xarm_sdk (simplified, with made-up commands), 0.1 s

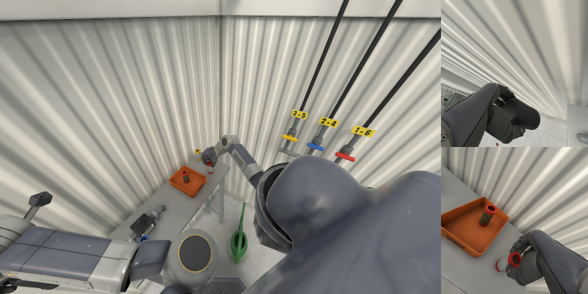R 533 -405 76, 0 0 -100, 96 30 0, 24, tips 15 28 124, 21 66 125, 4 69 125, -12 61 122, -28 64 109. L 456 226 256, 0 0 -100, -57 -82 -1, 47, tips 15 -17 124, 21 -79 125, 4 -78 126, -13 -71 121, -28 -74 109. Base. Camera 93 -61 722, 53 -52 -68, -70 -71 0
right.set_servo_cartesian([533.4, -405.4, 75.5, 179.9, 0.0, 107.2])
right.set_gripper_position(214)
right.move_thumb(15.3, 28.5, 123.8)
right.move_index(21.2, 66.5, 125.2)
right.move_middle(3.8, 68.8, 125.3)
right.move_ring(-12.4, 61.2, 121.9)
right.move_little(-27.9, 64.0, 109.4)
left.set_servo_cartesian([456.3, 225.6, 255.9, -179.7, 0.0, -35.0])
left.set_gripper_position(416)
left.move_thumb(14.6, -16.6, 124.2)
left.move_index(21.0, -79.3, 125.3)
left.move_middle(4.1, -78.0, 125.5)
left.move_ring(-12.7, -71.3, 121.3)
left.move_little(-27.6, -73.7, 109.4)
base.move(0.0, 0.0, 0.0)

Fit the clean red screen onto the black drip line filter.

right.set_servo_cartesian([533.5, -405.4, 96.3, 179.9, 0.0, 107.2])
right.set_gripper_position(81)
right.move_thumb(17.2, 48.5, 117.7)
right.move_index(20.2, 55.1, 122.0)
right.move_middle(4.0, 62.4, 123.5)
right.move_ring(-12.5, 61.1, 121.9)
right.move_little(-27.8, 64.7, 109.4)
left.set_servo_cartesian([456.3, 225.5, 256.1, -179.7, 0.0, -35.0])
left.set_gripper_position(282)
left.move_thumb(18.5, -47.6, 116.2)
left.move_index(20.4, -59.8, 121.6)
left.move_middle(4.7, -67.0, 122.5)
left.move_little(-27.5, -73.5, 109.4)
